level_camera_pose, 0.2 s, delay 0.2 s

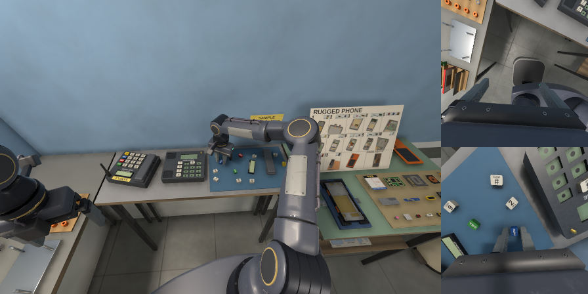R 2 680 562, 0 100 0, -91 0 42, 26. L -333 414 143, 0 100 0, 93 0 35, 110. Base. Camera 703, 0 72 69, 100 0 0
R501670391500600500409500542026 L417603286500600500593500535110 B500500500

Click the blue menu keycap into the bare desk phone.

R501670390500600500409500542000
